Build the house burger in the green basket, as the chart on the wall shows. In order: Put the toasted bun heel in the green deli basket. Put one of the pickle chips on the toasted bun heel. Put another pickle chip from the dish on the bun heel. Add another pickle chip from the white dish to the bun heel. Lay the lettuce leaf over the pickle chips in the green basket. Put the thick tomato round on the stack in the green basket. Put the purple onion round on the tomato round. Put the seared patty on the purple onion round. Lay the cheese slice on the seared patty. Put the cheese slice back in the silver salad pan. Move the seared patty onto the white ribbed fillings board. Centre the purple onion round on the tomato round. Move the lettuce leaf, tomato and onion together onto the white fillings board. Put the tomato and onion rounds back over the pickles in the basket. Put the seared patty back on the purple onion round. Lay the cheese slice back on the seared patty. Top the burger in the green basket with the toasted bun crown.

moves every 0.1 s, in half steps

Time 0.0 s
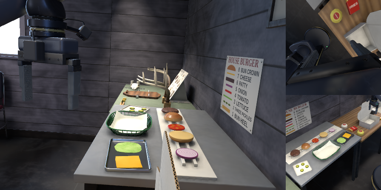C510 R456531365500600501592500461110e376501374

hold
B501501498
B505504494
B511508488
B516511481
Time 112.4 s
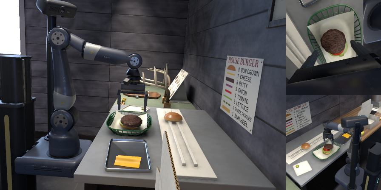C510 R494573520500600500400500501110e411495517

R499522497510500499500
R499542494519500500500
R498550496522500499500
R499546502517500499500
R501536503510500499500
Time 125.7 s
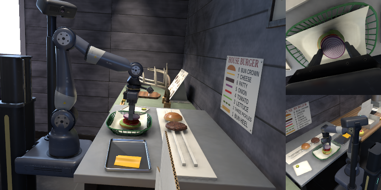C510 R493584527497600501497501400075e416495517

R501498506499464497500
R501498506498464496500
R500500504498466496500
R501500503499480497500
hold
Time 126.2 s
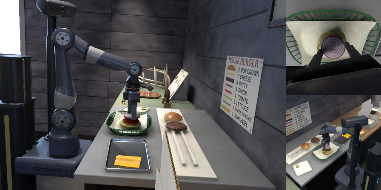C510 R493584528500600500527499404075e414495517

hold
hold
R498508499503500502500
R497516498508500503500
R497516498508500503500
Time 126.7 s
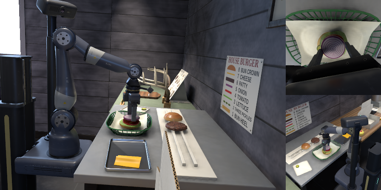C510 R493586528499600503528503404075e415495517

R498512499506500501500
R499510502506500501500
R498506499
hold
R498500499500500500535
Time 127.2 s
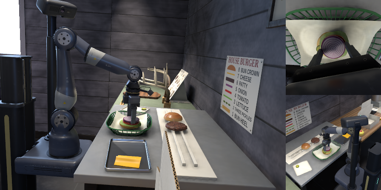C510 R493588528498600506527507404075e416495517

hold
hold
hold
hold
hold
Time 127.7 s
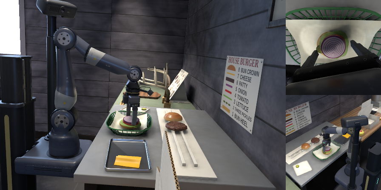C510 R493588528498600506528507404110e416495517

hold
hold
R496502502498510499500
R495502504496522500500
R494502506494526499500
R494502506494524499500
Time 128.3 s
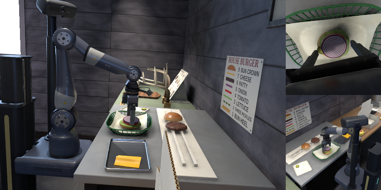C510 R492588529499600503515503401110e415495517

R492502505496524500500
R493502503496524500500
R497504505496516500500
R499506506
R500506504
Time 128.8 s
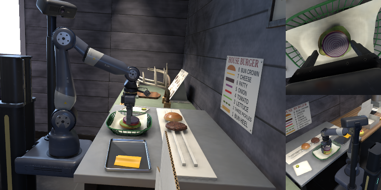C510 R491589531500600499498499400110e415495517

R501504503
R499504502
R499506502
R500506500
hold
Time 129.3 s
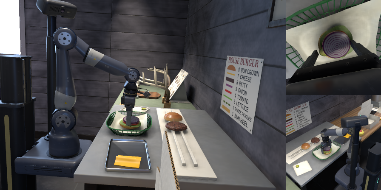C510 R491591532500600499498499400110e416495517

hold
R499500497501500498494
R500500496
R499500494500500500492
R499500494
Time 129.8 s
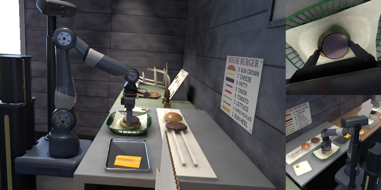C510 R491591531500600500498500400098e416495517

R500500493500500500494
R500500493
R500498493500500500494
R498498492
R500500493
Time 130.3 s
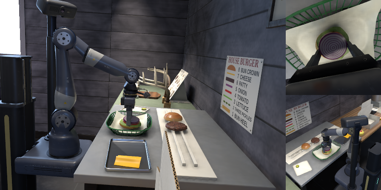C510 R491591529500600500498500400087e415495517

R500500496
R499500497
hold
hold
R500500500500500500508
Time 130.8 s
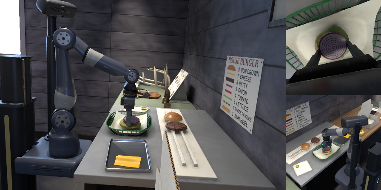C510 R491591529500600500498500400087e415495517

hold
hold
hold
R500498500
R500492500
R498486499
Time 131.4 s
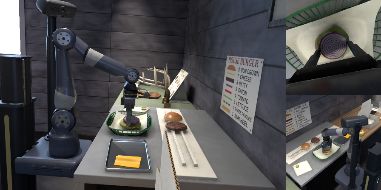C510 R491591529500600500498500400095e415495517

R499482497
R502480497502498501500
R507484497504486500500
R509490496509474501500
R510496495511468502500
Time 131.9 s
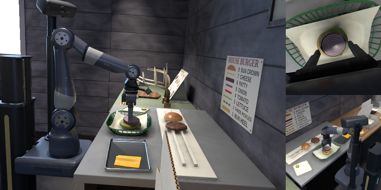C510 R492586528500600503509503400095e414495517

R508500495511466502500
R507502497511466502500
R504502498512466503500
R502504497511466505500
R499506497508466505500
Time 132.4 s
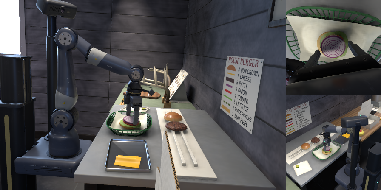C510 R493587528494599513540514409095e419495517

R501510498505478503500
R500512500503494502500
R497514501
R497512501
R499510502
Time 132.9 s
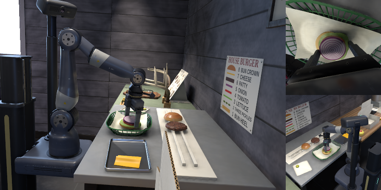C510 R493590528491598516548518414095e422495517

R500506500
hold
R499502497
hold
hold
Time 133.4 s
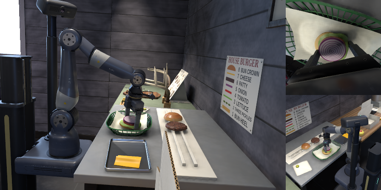C510 R493591528491598515548518414095e423495517

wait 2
R501500498500500500490
R501500498500500500490
R499500497500500500490
R498500499500500500490
R500500500500500500490
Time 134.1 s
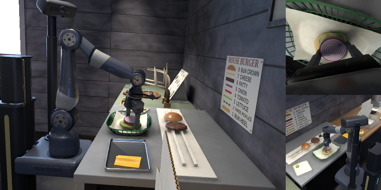C510 R493592527491598515548518414081e423495517

R500500500500500500490
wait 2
R499498497
R499494497497500498500
R501488498493500496500
R501484498490500494500
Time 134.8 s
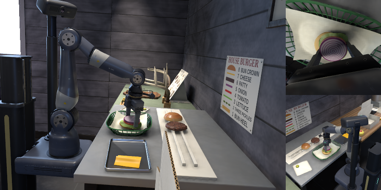C510 R494590527492599513548515414080e422495517

R500478496486500492500
R500470496483500489500
R502466497483500489500
R507466497
R509472496
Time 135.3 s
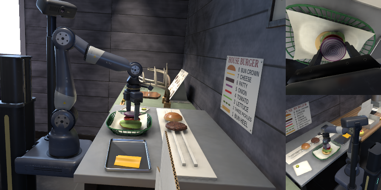C510 R494583527500600500549500413075e415495517

R507484497
R501494498499500502500
hold
hold
R517498484500504500500
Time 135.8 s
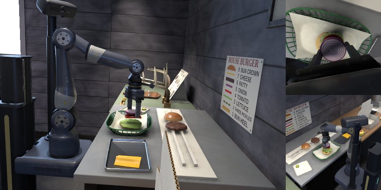C510 R495581526500600500549500413075e415495517

R535498470500510500500
R556498455500516500500
R571496443499520497500
R581496435498522499500
R582496433500522500500
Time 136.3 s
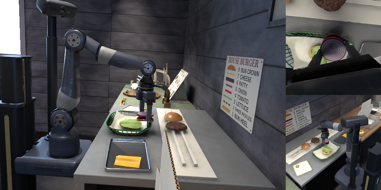C510 R512580514500600500535500406075e431496516

R584498432500524500500
R583500431498524499500
R582500433499524497500
R582504433499524497500
R581512435498522499500
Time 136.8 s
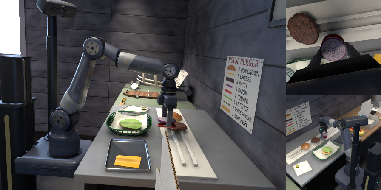C510 R535580495500600500512500401075e453504510

R577524437498522499500
R554538456500518500500
R529546476499512497500
R510538492499504497500
R501526498
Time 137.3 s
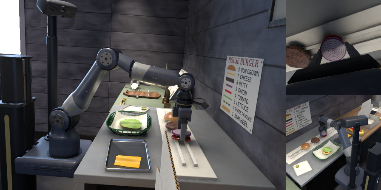C510 R548591485500600500499500400075e467513504

R497516501
R497510501
hold
R497500501500500500516
hold
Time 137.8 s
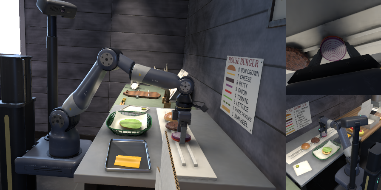C510 R548593485500600500499500400075e468513504

hold
R500500500
hold
hold
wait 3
R496498500
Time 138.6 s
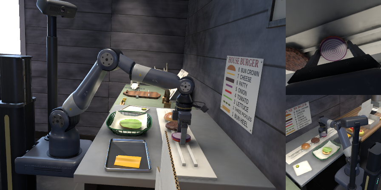C510 R548593485500600500499500400091e468513504

hold
hold
hold
R497478501
R494458501500500500460
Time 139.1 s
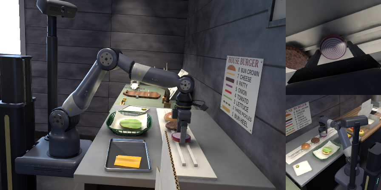C510 R548590486500600500499500400090e467513504

R479444508500498500460
R458444519500496500460
R432458530500494500460
R410480538500492500460
R402494540500490500460
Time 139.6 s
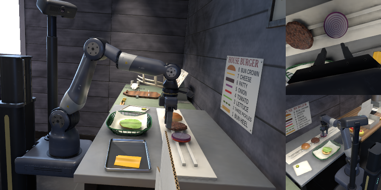C510 R531580493500600500504500400045e452504509

R401496542500490500463
R404498541502492501500
R401500542502492501500
R402504540499492502500
R410508538499492502500
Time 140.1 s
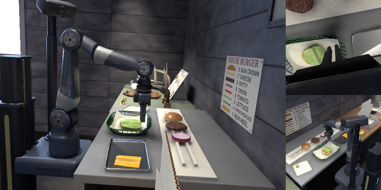C510 R504581504500600499513499401013e426496515

R430512529502492501500
R450514520502494501500
R474514512
R491514504
hold
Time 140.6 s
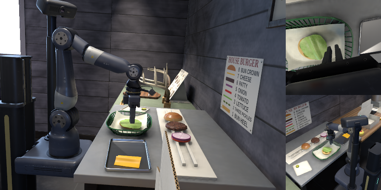C510 R495585508500600500516500401013e416495517

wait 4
R501500498
hold
hold
R500500500
hold
R502504501
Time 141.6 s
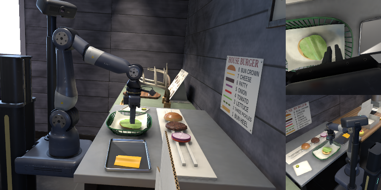C510 R495585508500600500516500401013e416495517

R506518501500494500500
R512532503500490500500
R513538506500488500500
R507538507500488500500
R502526508500492500500
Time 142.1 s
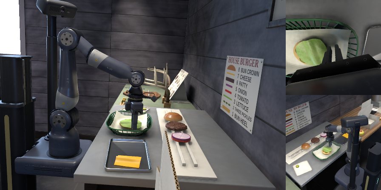C510 R497592509500600500523500403013e422495516

R498510511500496500500
R497502512501498498500
R495500511
R496498510
R496496510
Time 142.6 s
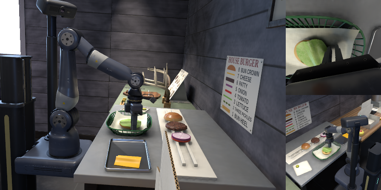C510 R497594512500600500526500403013e422495517

R496496510
R496496510
R497496508
R499496506
R500498504
